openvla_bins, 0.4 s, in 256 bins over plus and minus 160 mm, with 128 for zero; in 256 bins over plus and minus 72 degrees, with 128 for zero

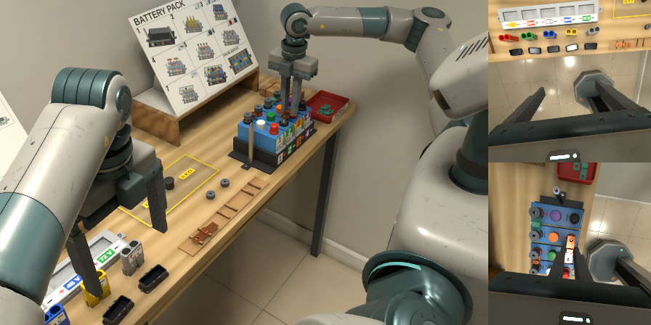R 130 -153 1270, 0 79 61, 81 36 -47, 19. L -171 134 655, 0 79 62, 53 -53 67, 128. Base. Camera 803, 0 -79 -62

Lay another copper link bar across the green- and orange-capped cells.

129 131 130 128 128 128 0 128 128 128 128 128 128 255 128 128 128
